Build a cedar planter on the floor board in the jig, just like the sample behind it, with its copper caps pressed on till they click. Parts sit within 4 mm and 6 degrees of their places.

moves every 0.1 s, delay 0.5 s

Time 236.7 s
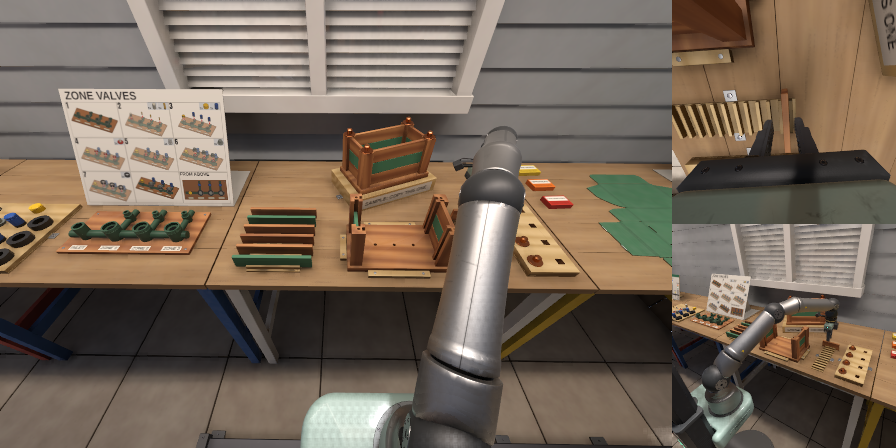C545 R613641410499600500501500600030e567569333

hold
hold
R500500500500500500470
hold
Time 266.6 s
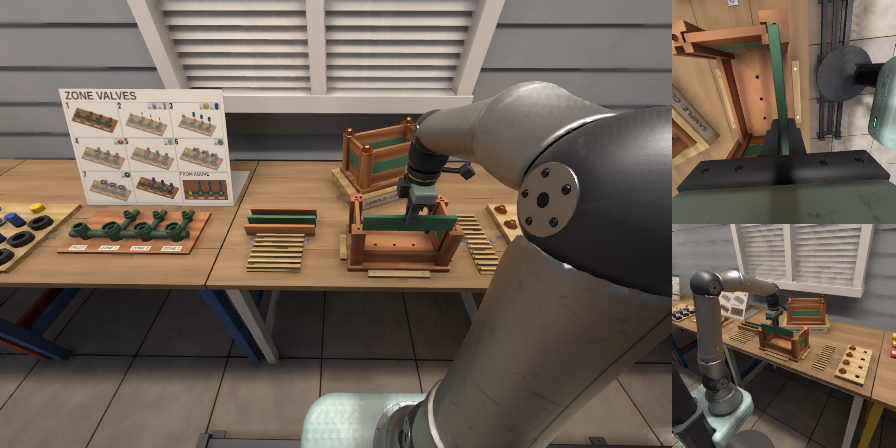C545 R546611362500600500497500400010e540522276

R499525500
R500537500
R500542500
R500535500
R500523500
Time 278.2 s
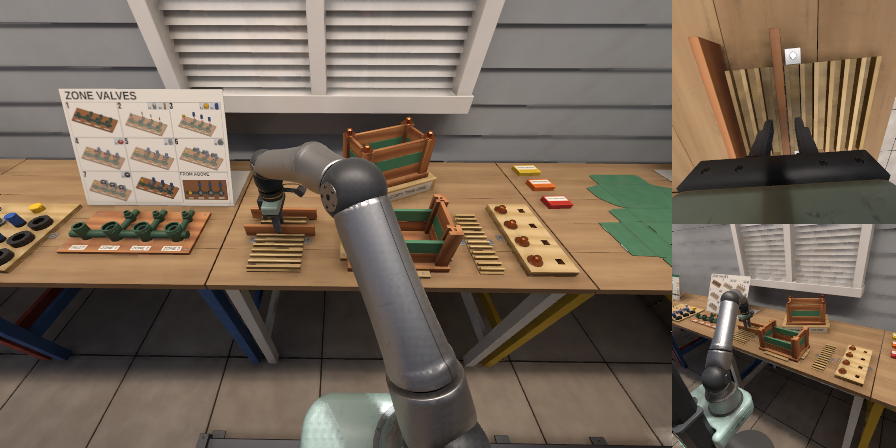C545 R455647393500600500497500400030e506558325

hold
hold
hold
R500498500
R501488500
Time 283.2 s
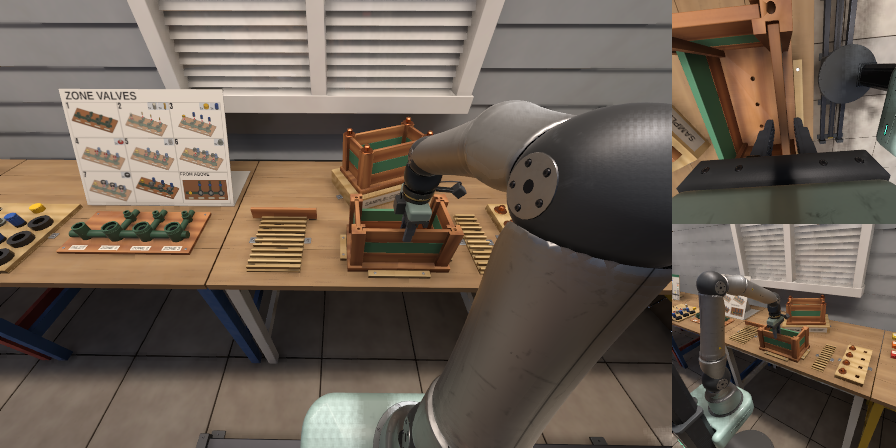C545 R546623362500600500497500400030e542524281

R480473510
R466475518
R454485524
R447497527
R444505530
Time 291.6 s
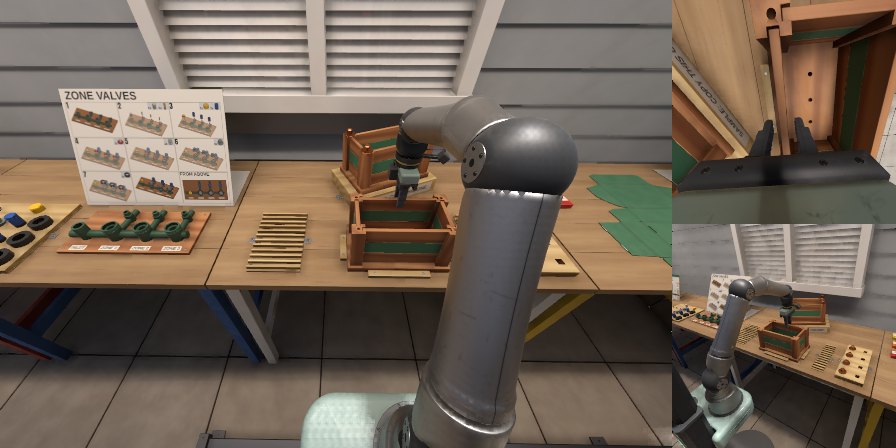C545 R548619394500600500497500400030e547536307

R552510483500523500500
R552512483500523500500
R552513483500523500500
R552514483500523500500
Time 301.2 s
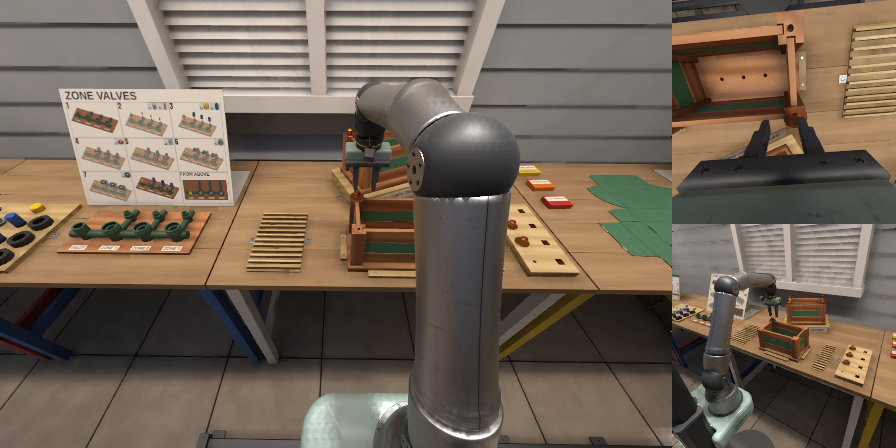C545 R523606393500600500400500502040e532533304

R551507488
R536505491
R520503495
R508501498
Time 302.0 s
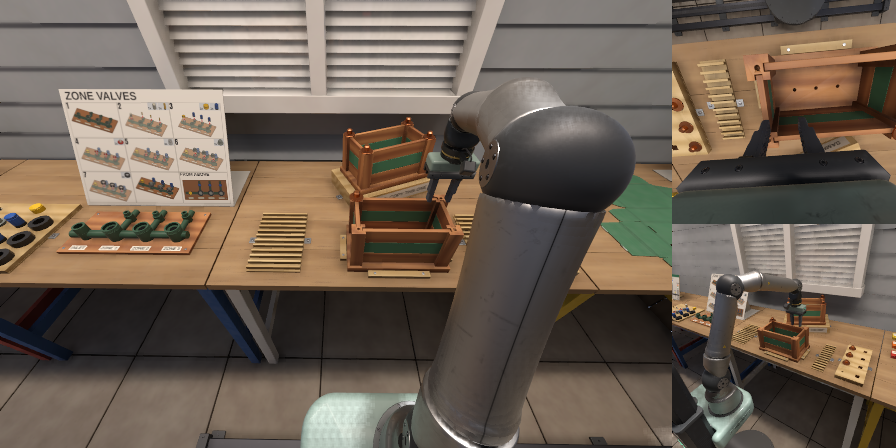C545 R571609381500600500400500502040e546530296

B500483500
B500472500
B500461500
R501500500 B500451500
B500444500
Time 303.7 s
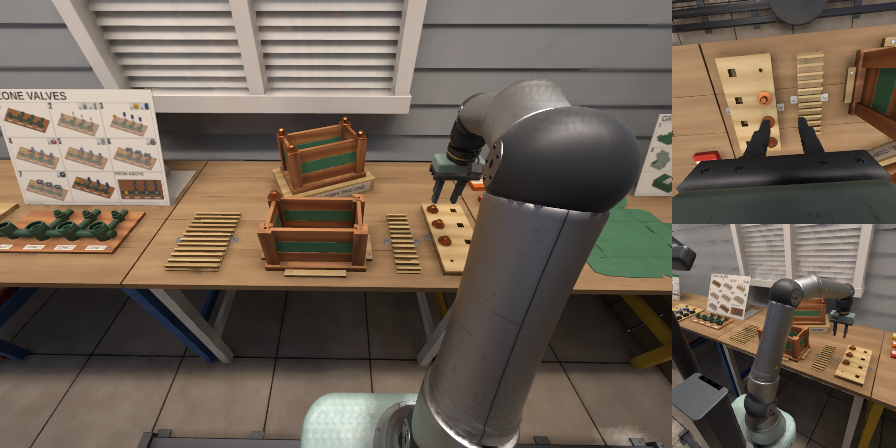C545 R573609380500600500400500502040e546530296

hold
hold
hold
R500513500
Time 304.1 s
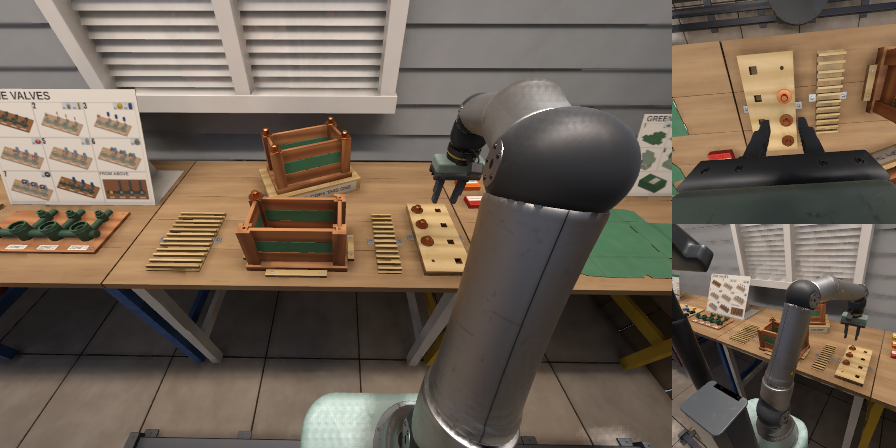C545 R573609380500600500400500502040e546530296

R500529500
R500546500
R500558500
R500562500
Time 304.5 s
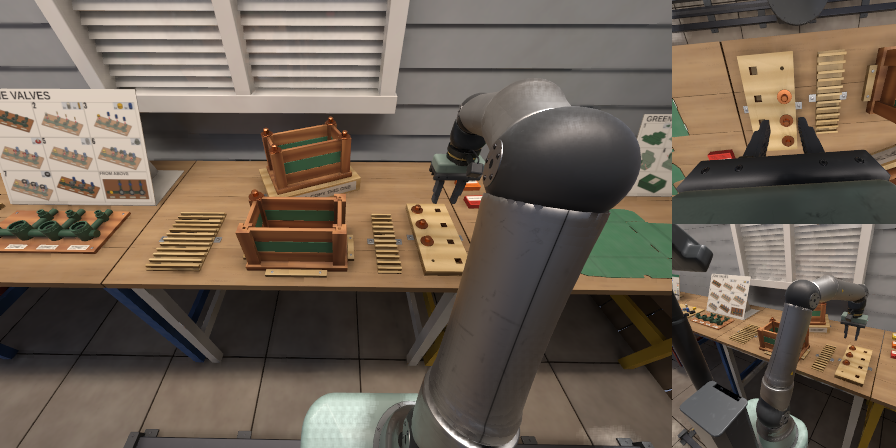C545 R573609380500600500400500502040e546530296

R500558500
R500544500
R500528500
R500514500
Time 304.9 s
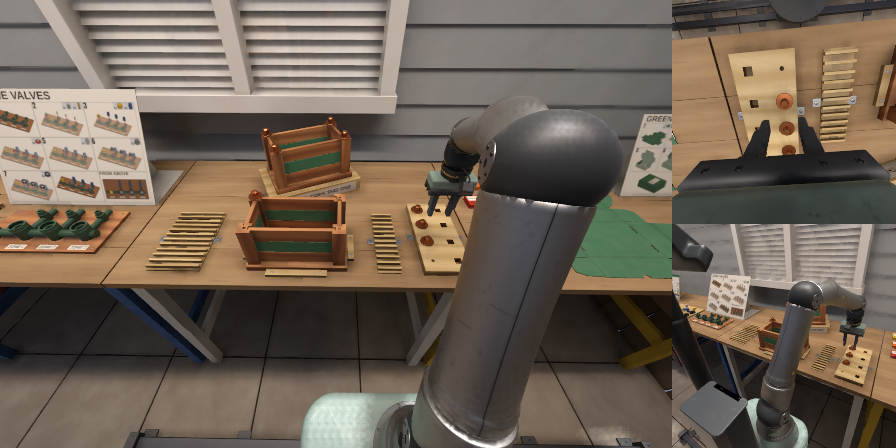C545 R573624380500600500400500502040e547531299

R499506500
hold
hold
hold
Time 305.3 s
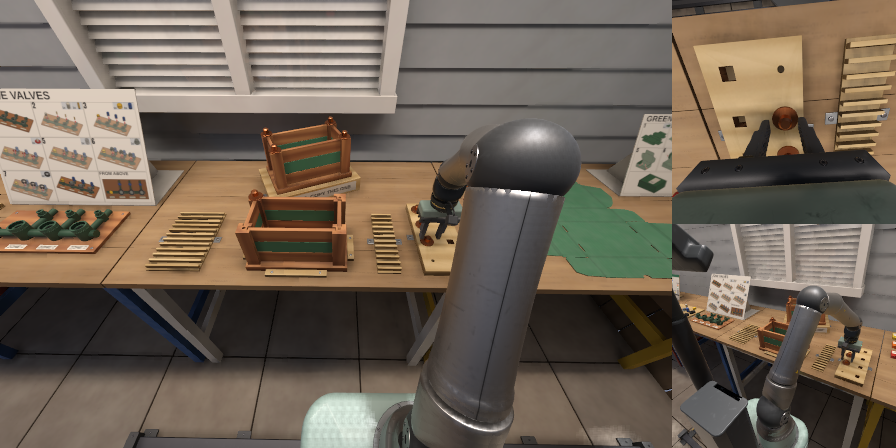C545 R573646380500600500400500502040e549537308

hold
hold
R499500499
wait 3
R500500500500500500460
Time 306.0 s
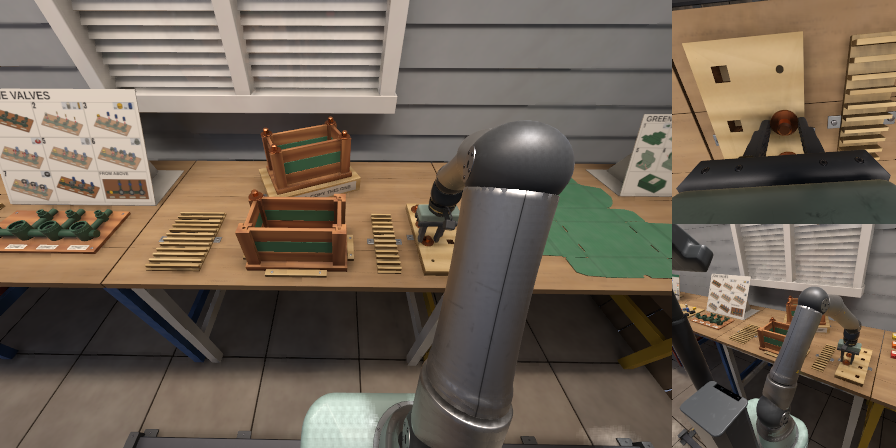C545 R573649380500600500400500502040e549538310

hold
hold
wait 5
R500493500
R499481500
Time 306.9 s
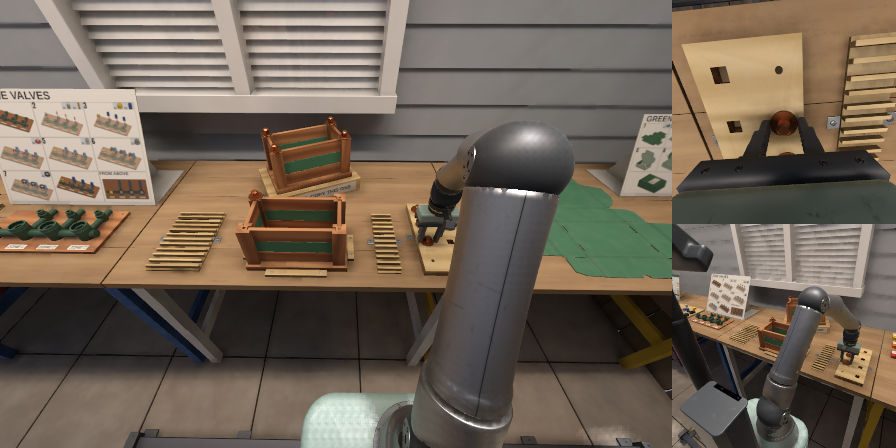C545 R573649380500600500400500502040e549538310

R494466499
R485453498
R474449497
R462453495
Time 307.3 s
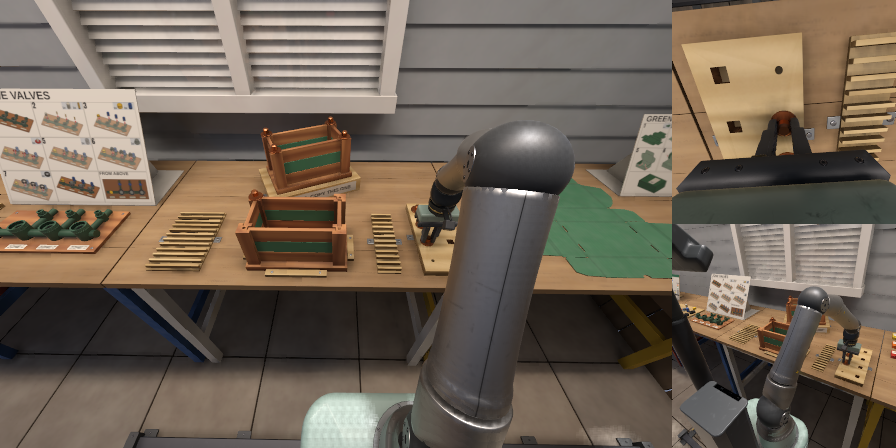C545 R573648380500600500400500502019e549538309

R453460494
R446468493
R442476493
R439482492
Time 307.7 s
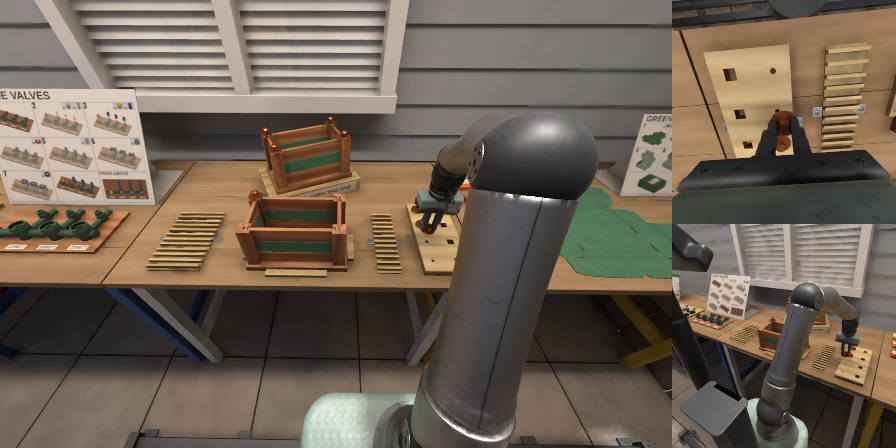C545 R568632379500600501400500502019e547533303

R438486492
R437490492
R437492492
R437493492
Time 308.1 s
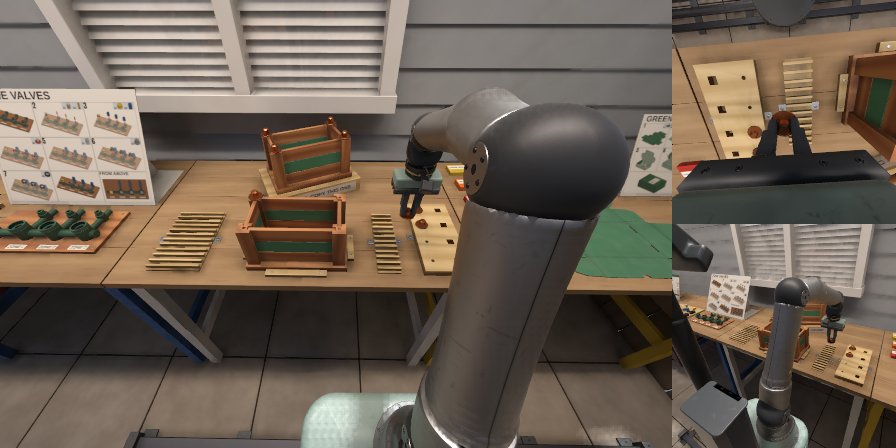C545 R547616377500600501400500502019e539528292

R437494492
R436495492
R437495492
R437495492
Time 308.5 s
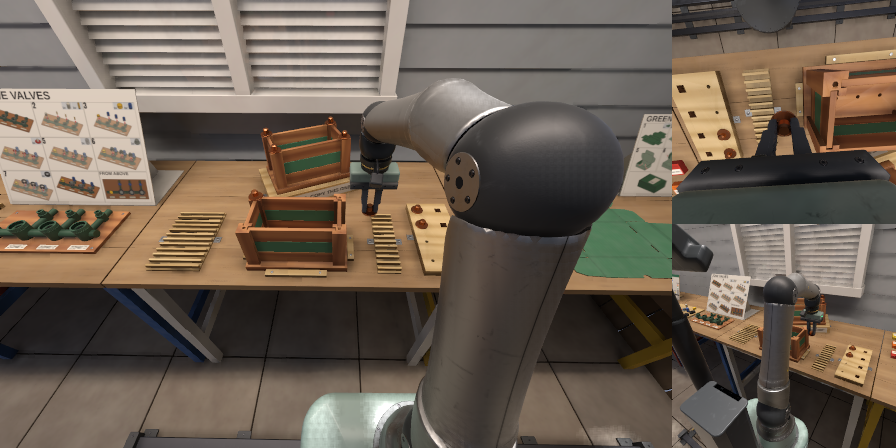C545 R519610374500600500400500502019e533526288

R437494492
R436494492
R437494492
R438495492
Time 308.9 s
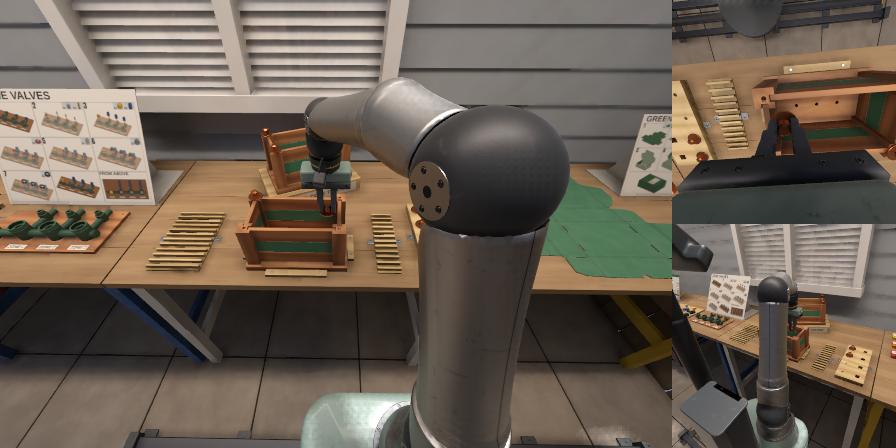C545 R491607370500600500400500502019e526527289

R446496493
R457499495
R472504497
R488511498
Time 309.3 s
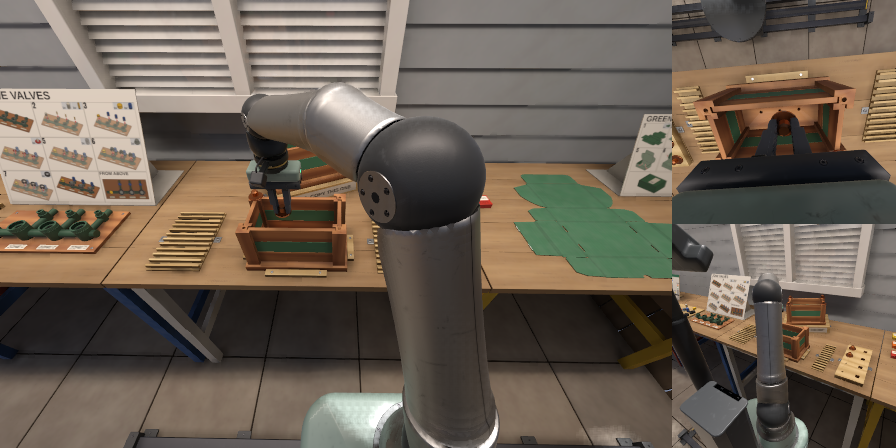C545 R463605367500600500400500502019e517530294

R497511499
R500507500
hold
R501501500
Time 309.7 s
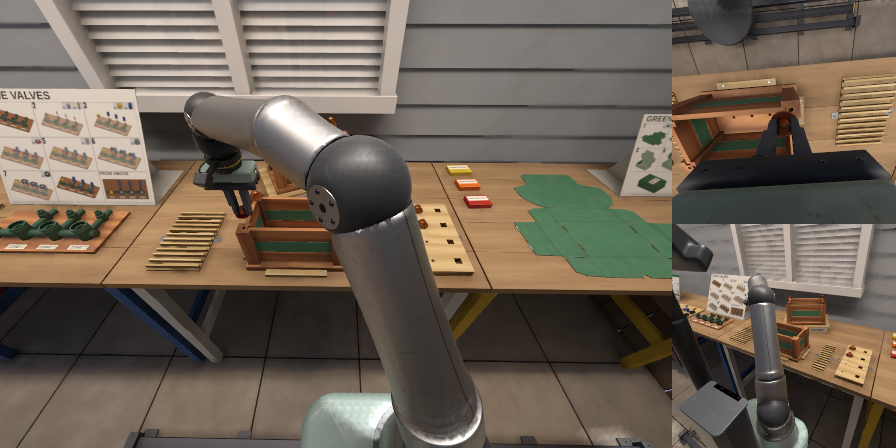C545 R442604365500600500400500502019e505537299

hold
hold
hold
R500501500
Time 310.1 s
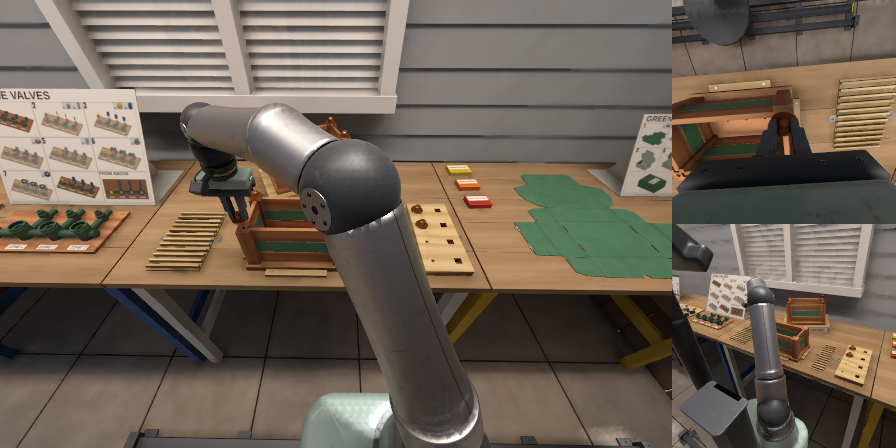C545 R440608364500600500400500502019e503538300

R500504500
R500509500
R500512500
R500513500
R500511500
R500509501
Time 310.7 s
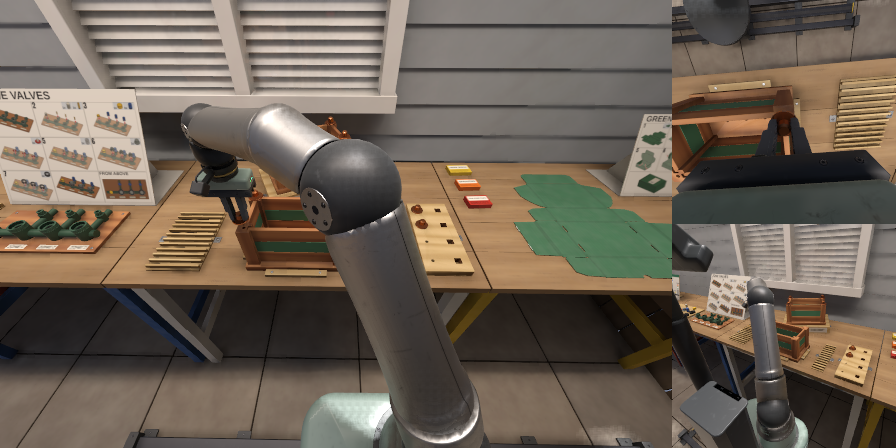C545 R440608364500600500400500502019e503538300

R500508500
hold
R500503500
hold
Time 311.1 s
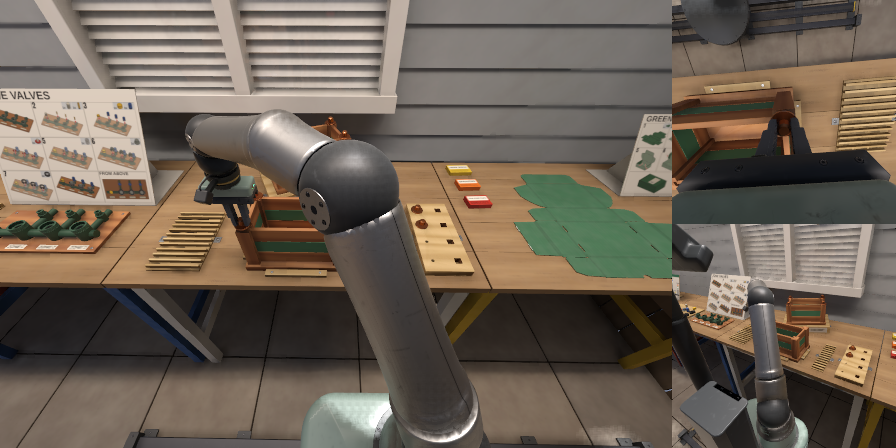C545 R440613364500600500400500502019e503539301

hold
R500507500
R500510500
R500514500
R500517500
hold
R500515501
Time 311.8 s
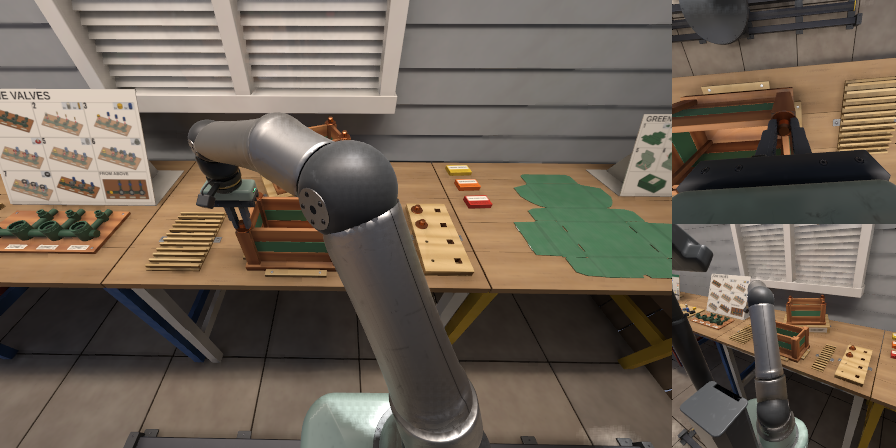C545 R440615364500600500400500502019e503539301

R501509501
R501502500
R500501500
hold
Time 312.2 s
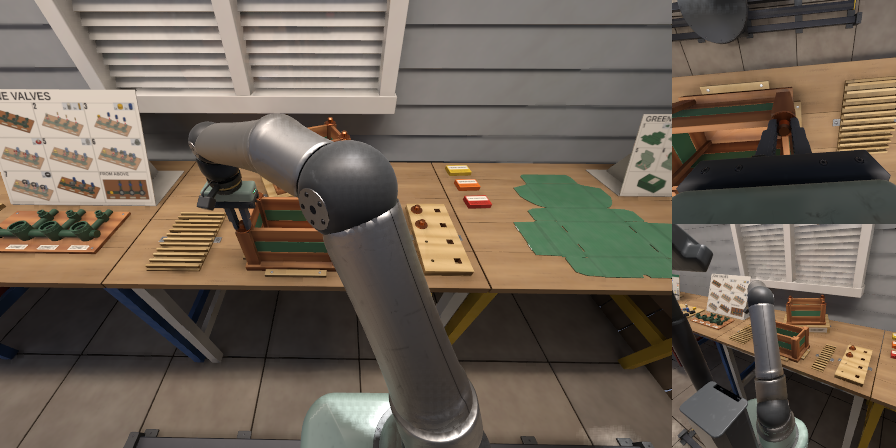C545 R440616364500600501400500502019e502539301

hold
R500501500500500500521
hold
hold
hold
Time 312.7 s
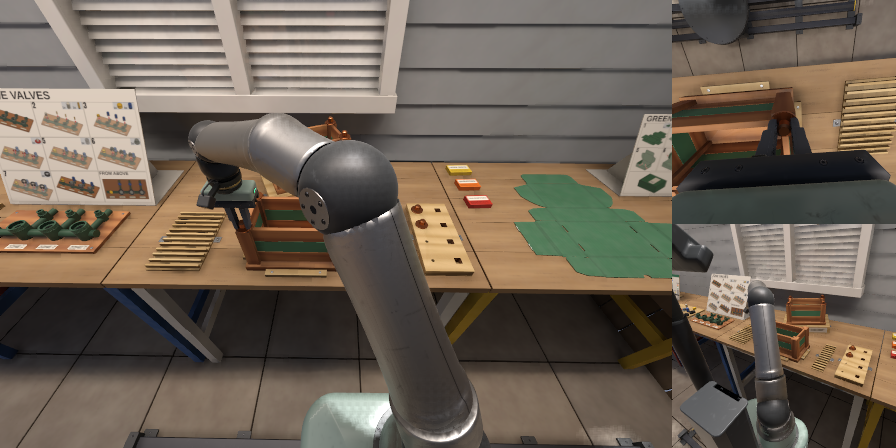C545 R440615364500600500400500502019e503539301

R502494501
R504482502
R514474504
R530473508
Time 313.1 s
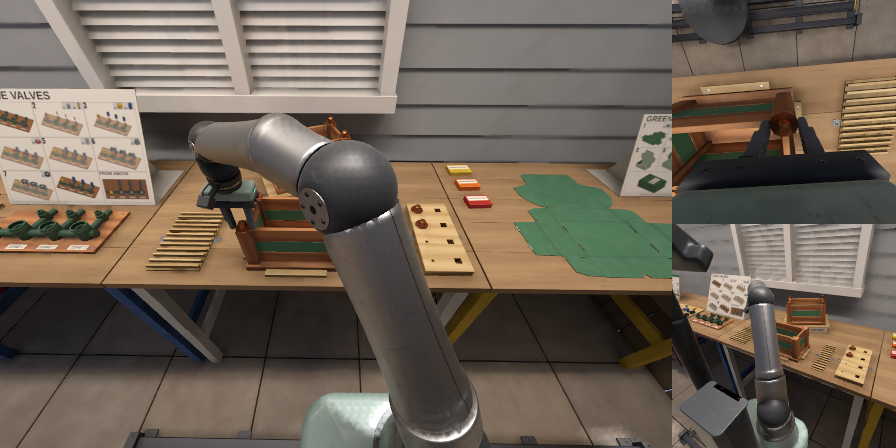C545 R440616364500600501400500502040e503539301

R546481512
R556493515
R561502516
R562507517
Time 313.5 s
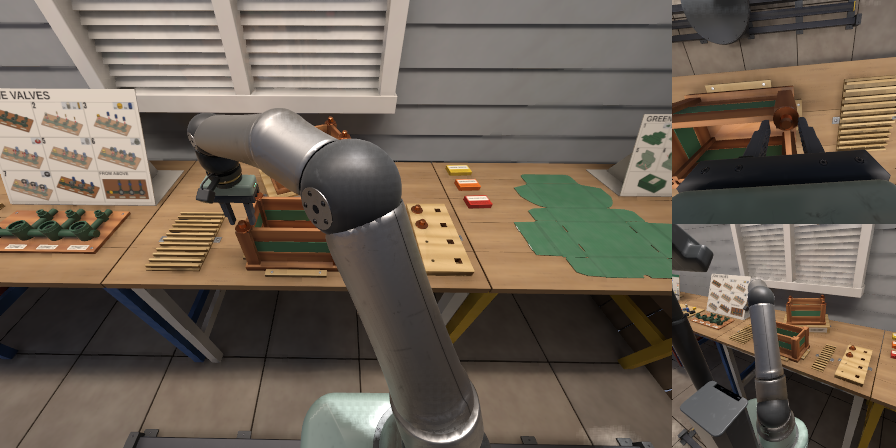C545 R442610365500600501400500502040e503538300

R562509517
R561510517
R562509517
R561510516
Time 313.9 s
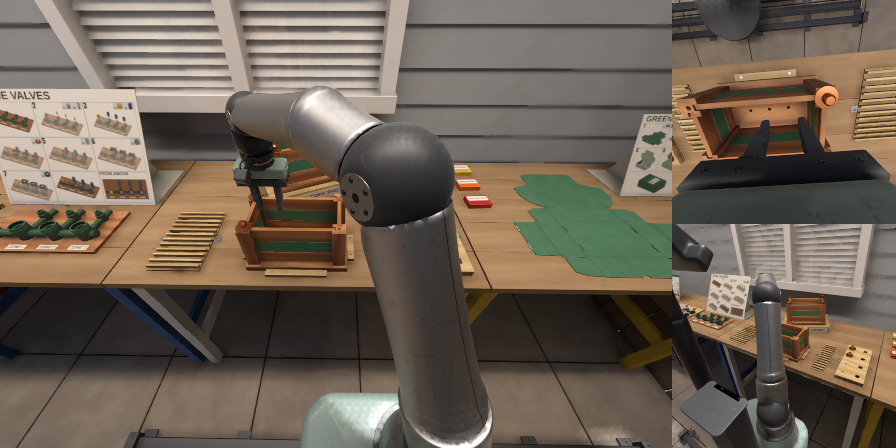C545 R463604370500600501400500502040e513533297

R562510517
R562509517
R562510517
R561510516
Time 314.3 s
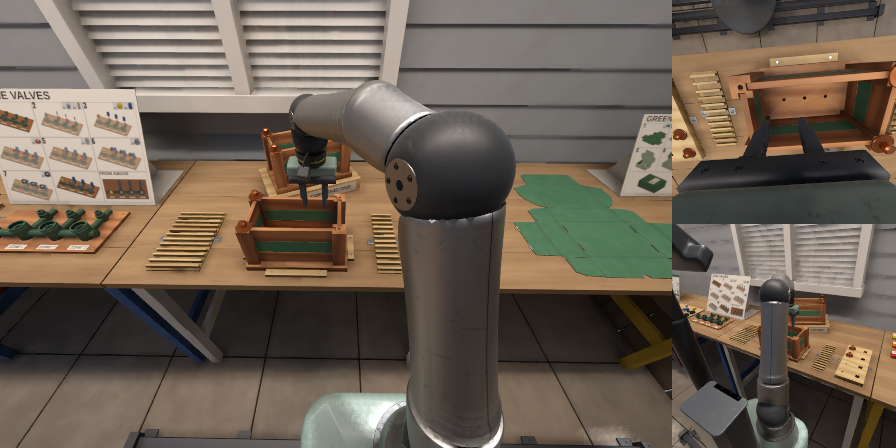C545 R490608377500600501400500502040e523530295

R561510516
R562510517
R561513517
R559517516
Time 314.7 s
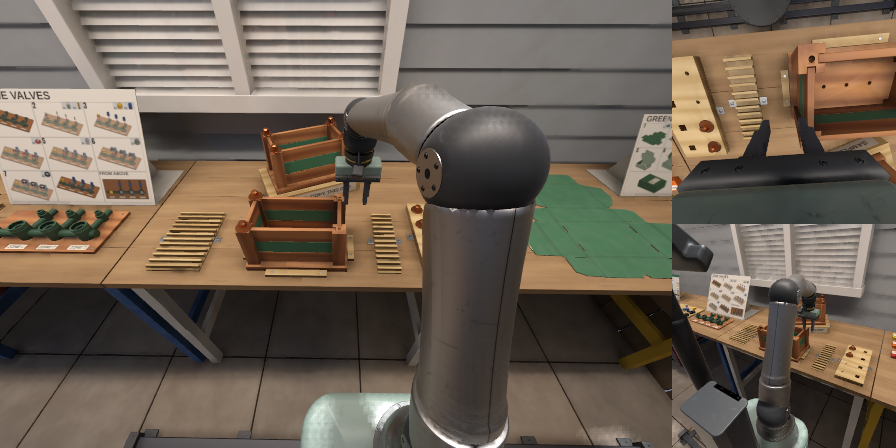C545 R517612384499600500400499502040e531530297

R556525515
R551534514
R541543511
R527550507
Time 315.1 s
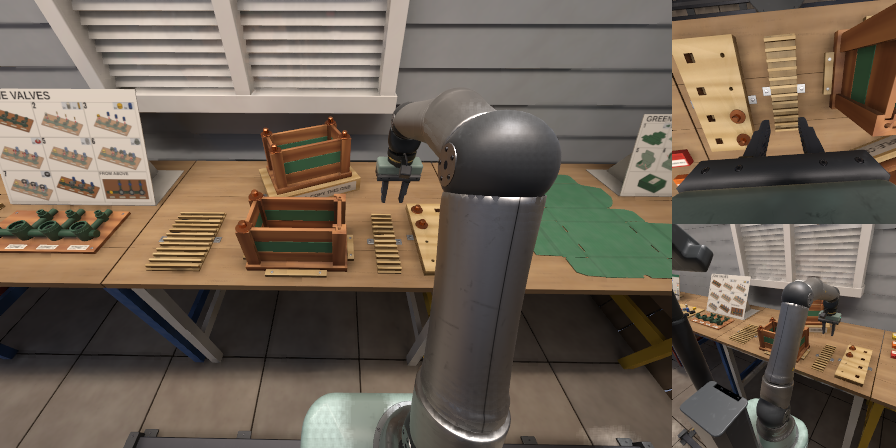C545 R545617391500600500400499502040e538533303

R514546504
R505534502
R500520500
R499509500
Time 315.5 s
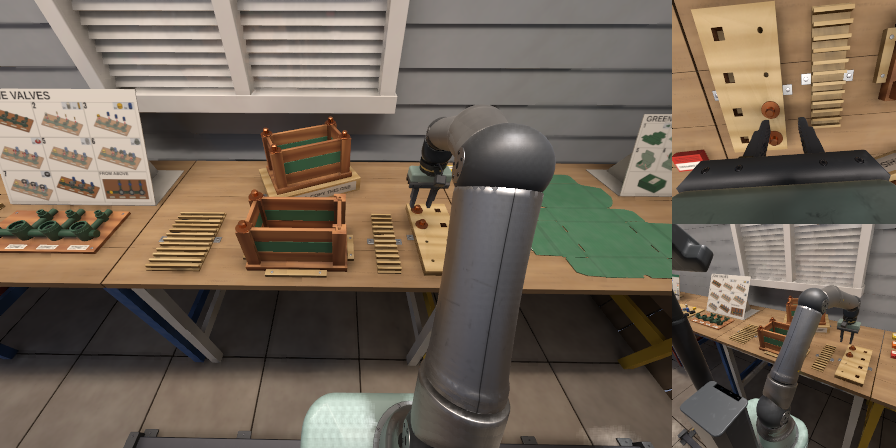C545 R568630397500600500400500502040e548540313

R500503500
hold
hold
hold
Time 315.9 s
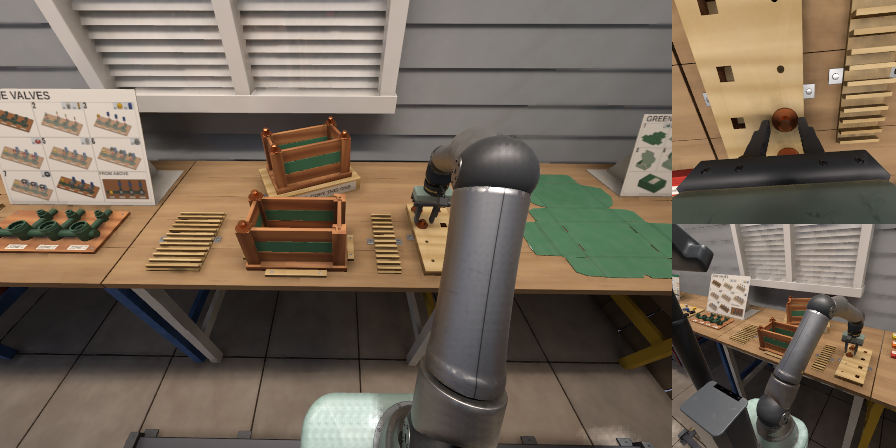C545 R574647399500600500400500502040e552547320

R500500500500500500460
hold
hold
hold
R499495500
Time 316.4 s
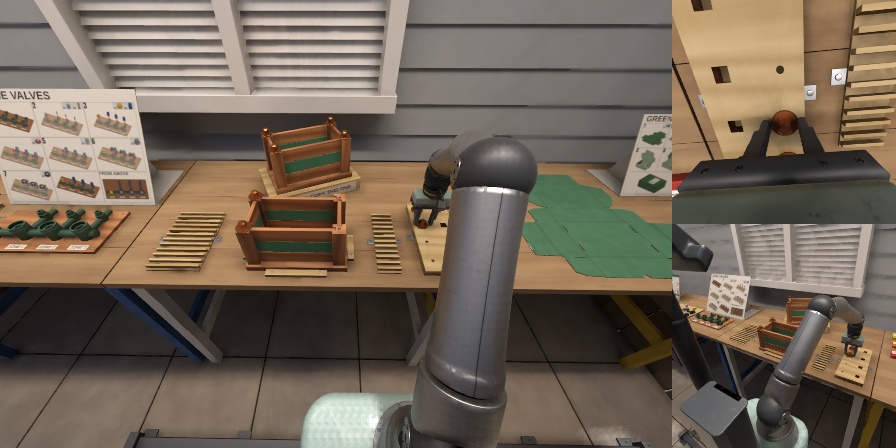C545 R574649399500600501400500502040e553548321

R499487500
R493480500
R481479499
R467477498
R455474497
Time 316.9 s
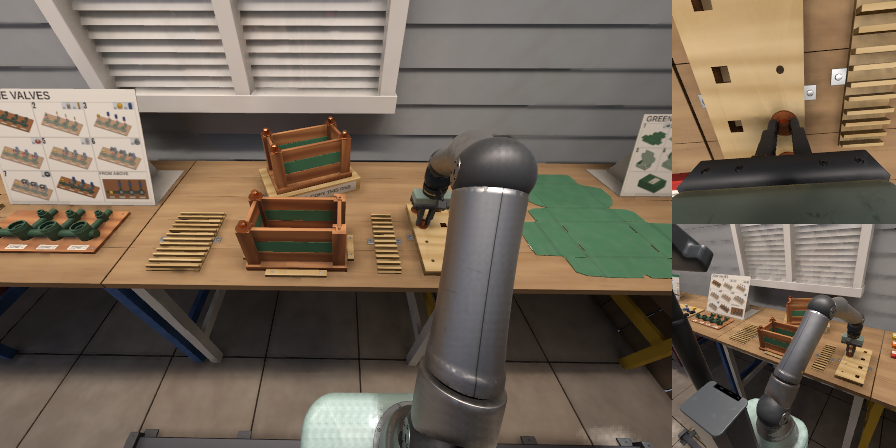C545 R574649399500600501400500502019e553548321

R448470497
R446469496
R446468496
R446468497
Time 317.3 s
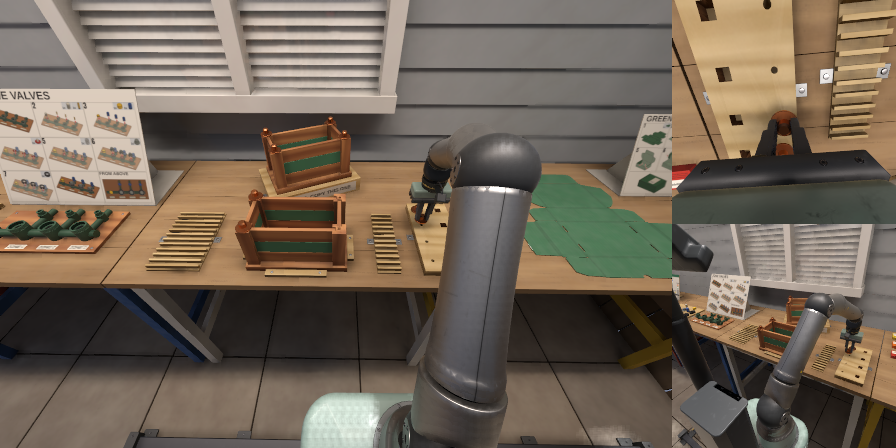C545 R570641399500600501400500502019e550545318

R445469497
R445469497
R447469497
R449470497
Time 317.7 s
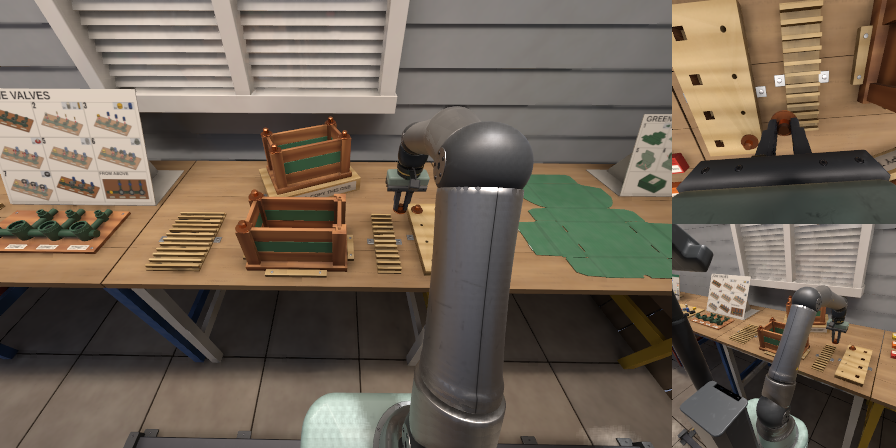C545 R548629397500600501400500502019e541539312

R457476497
R468485498
R481497499
R492507500
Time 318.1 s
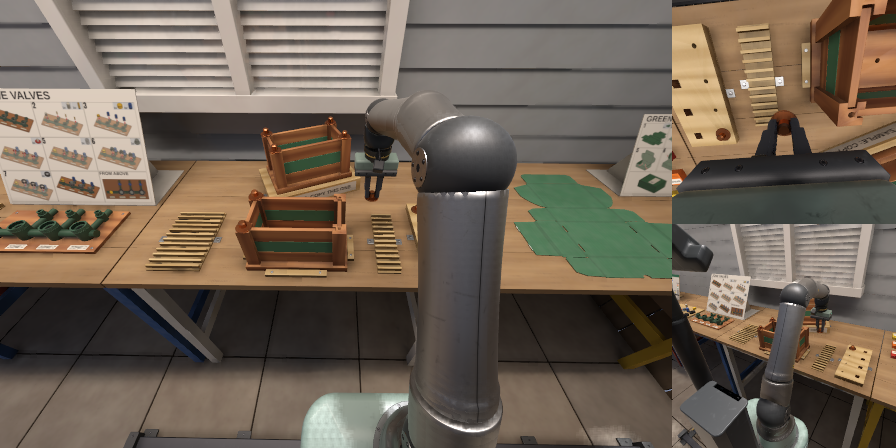C545 R524615396500600501400500502019e532536308

R499510500
R500507500
R500503500
hold
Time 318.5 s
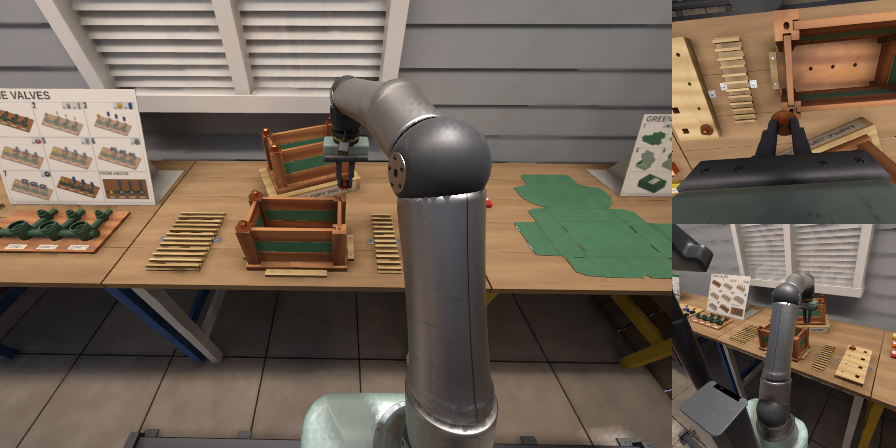C545 R506604395500600501400500502019e526536307

hold
hold
R500501500
R500503500
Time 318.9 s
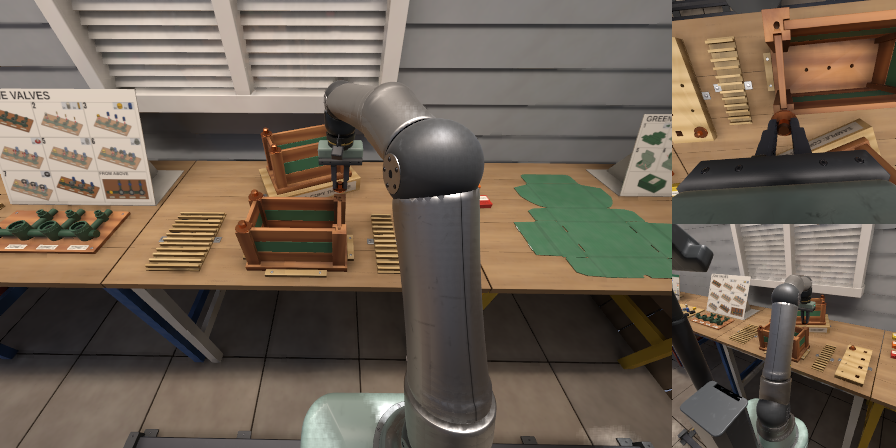C545 R503607395500600500400500502019e525537308

R500509500
R500513500
R500513500
R500511500
R500509500
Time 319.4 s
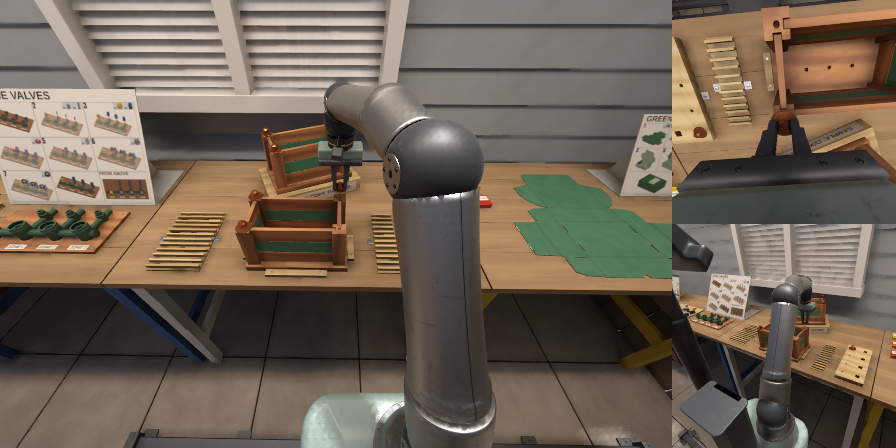C545 R503608395500600501400500502019e525537308

R500508500
hold
hold
hold
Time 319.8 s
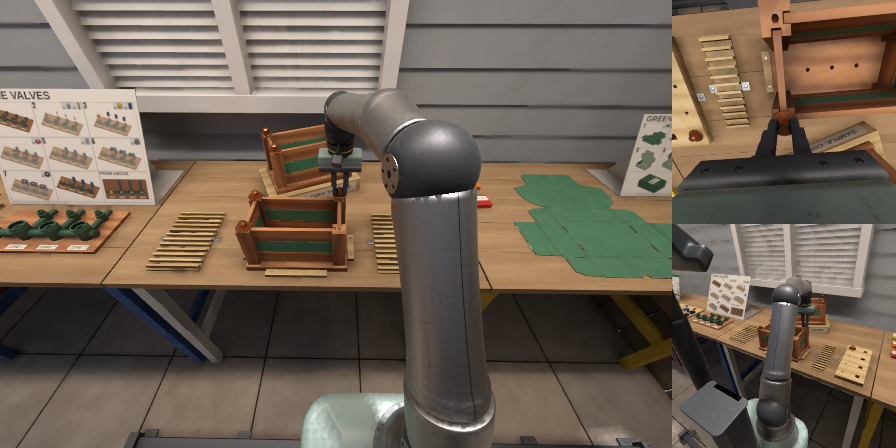C545 R503613395500600500400500502019e525537309

R500507501
R500510501
R500514500
R500516500
R500516501
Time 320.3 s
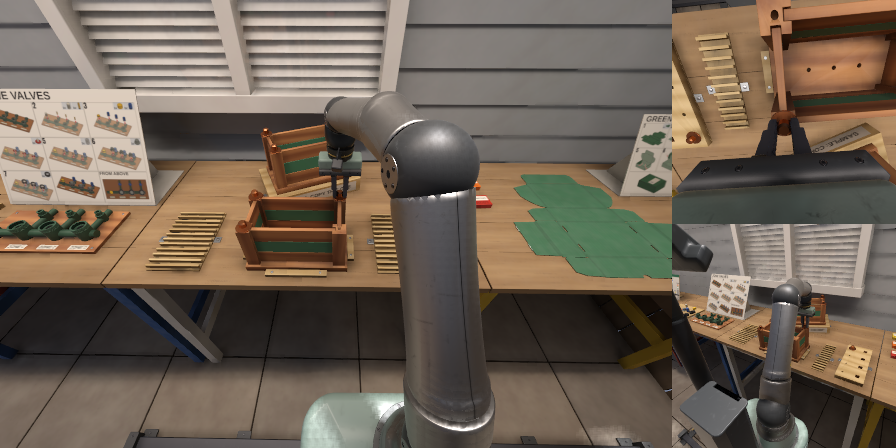C545 R503615395500600501400500502019e525537309

R500515501
R500508501
R500502501
R500501500
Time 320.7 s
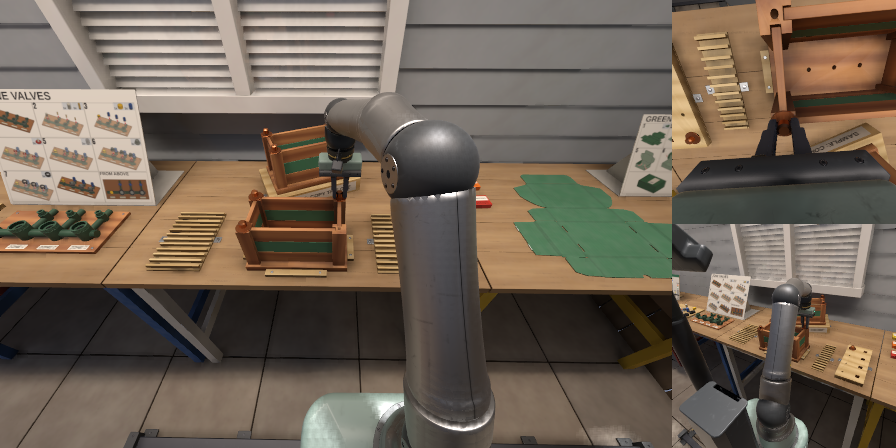C545 R503616396500600501400500502019e525537310

R500500500
hold
hold
R500501500500500500521
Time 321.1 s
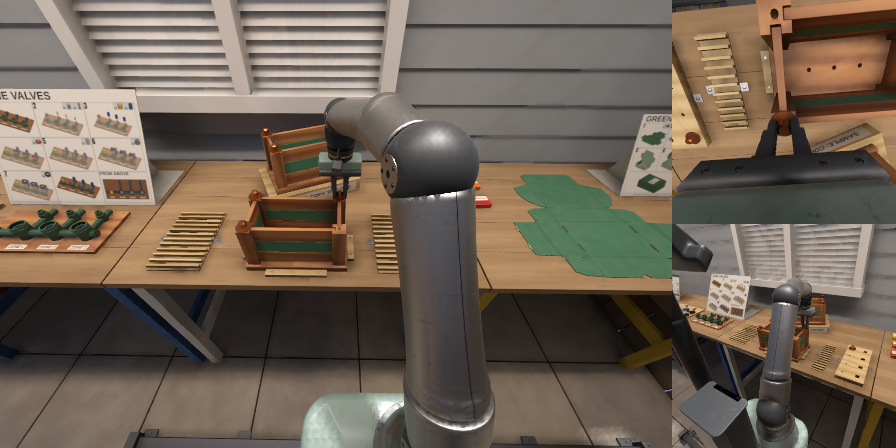C545 R503616395500600501400500502019e525537309

hold
hold
hold
R501494501
R503483501
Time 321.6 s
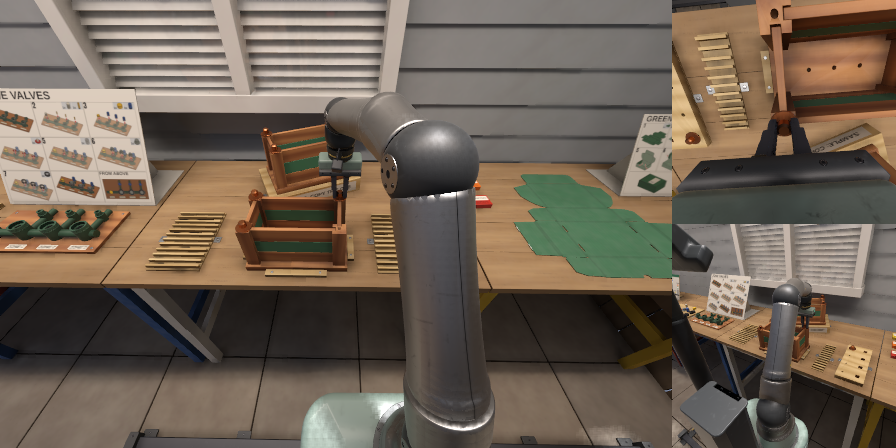C545 R503616395500600500400500502024e525538309

R512477504
R525479508
R539489513
R549502516
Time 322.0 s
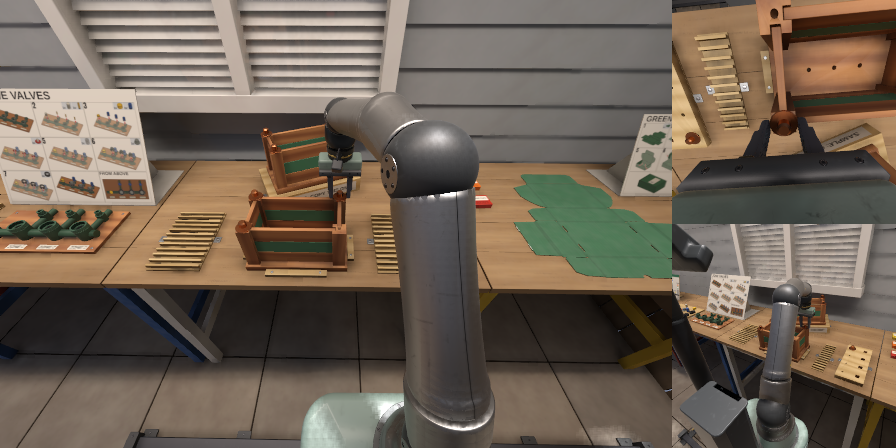C545 R503615395500600500400500502040e525538309

R555513518
R556519518
R555521518
R555521519
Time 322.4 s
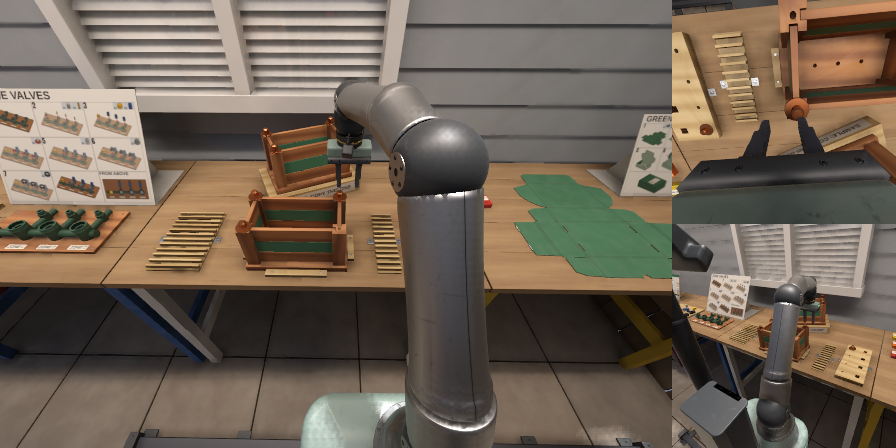C545 R511607398500600501400500502040e527537309

R555522518
R554524517
R551529517
R547535516
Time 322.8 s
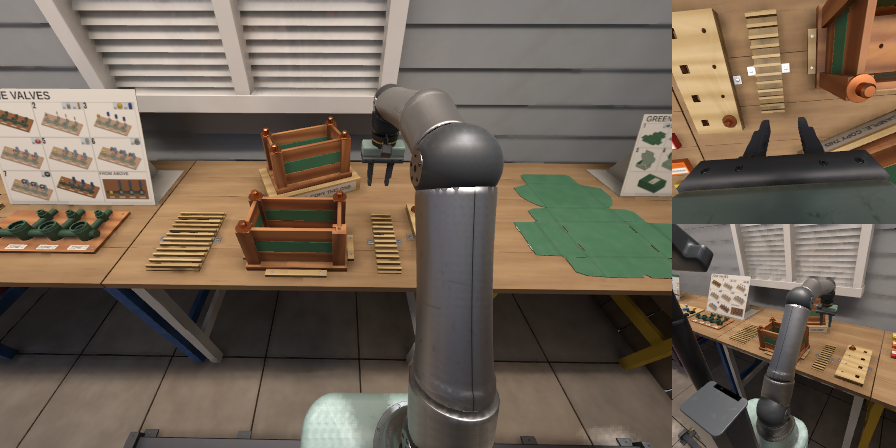C545 R535613405500600500400500502040e535541315

R538542512
R525547508
R513543505
R505531502
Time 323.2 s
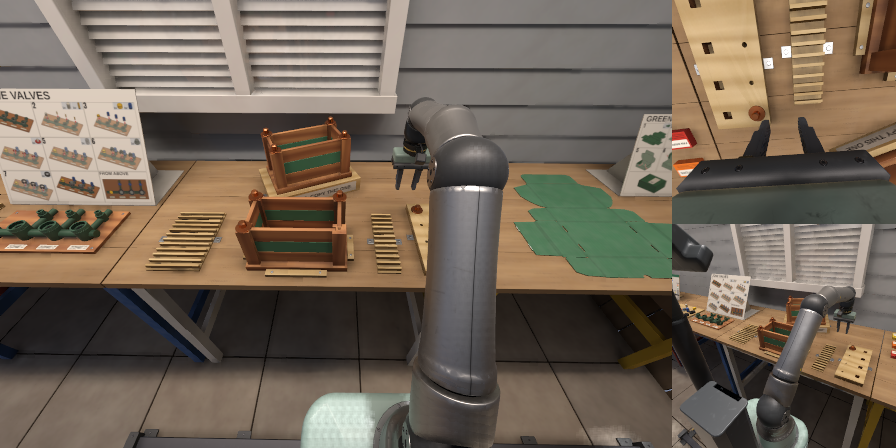C545 R559623413500600500400500502040e545549323

R500517500
R499508500
R499504500
hold
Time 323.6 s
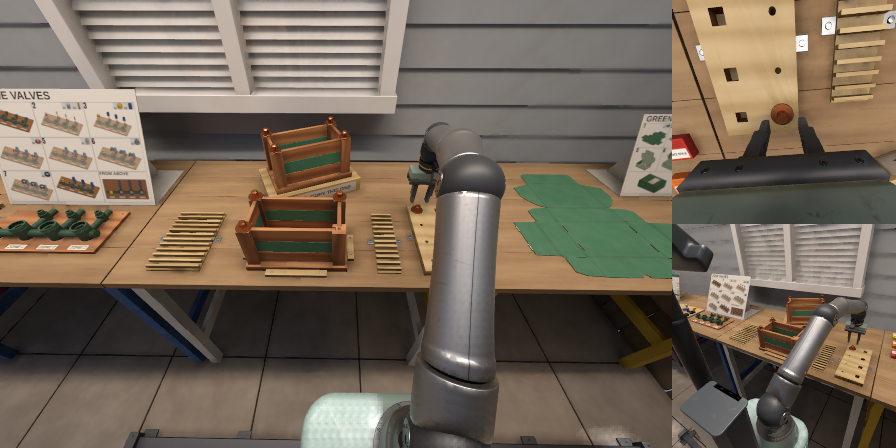C545 R574644417500600500400500502040e554562332

hold
hold
hold
R499500500500500500460
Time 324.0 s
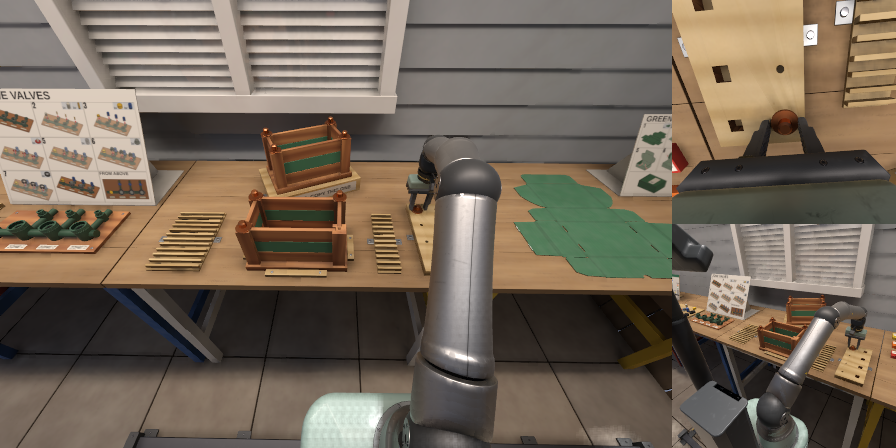C545 R574649418500600500400500502040e554563333

hold
hold
hold
R500498500
R500491499
